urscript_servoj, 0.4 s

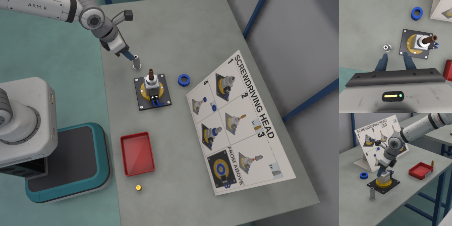R joints -15 7 120 -4 30 6, 539 121 168, 39 7 -92, 20 -98 1, 44. Torso joints 401. Camera 525 -422 806, 14 38 -92, 96 -26 4
servoj([-0.2610, 0.1253, 2.0861, -0.0618, 0.5293, 0.1081])
rq_move(152)
set_torso([0.401])

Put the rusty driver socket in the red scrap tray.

servoj([-0.0729, 0.1562, 1.9928, -0.0073, 0.5882, 0.0081])
